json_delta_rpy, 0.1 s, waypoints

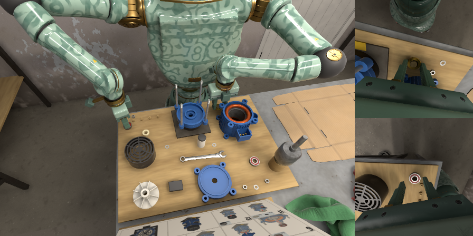R 359 -302 880, 0 0 -100, -93 -37 0, 46. L 294 90 854, 0 1 -100, -12 99 1, 33. Base. Camera 800 -112 1483, -59 2 -81, 7 100 -2

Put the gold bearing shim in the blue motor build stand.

{"left": {"position": {"x": 0.0, "y": 0.0, "z": 50.0}, "rotation": {"roll": 0.0, "pitch": -0.1, "yaw": 0.1}, "grip": 0.25}, "base": {"forward": -0.2, "left": -0.2, "turn_left": 0.0}}
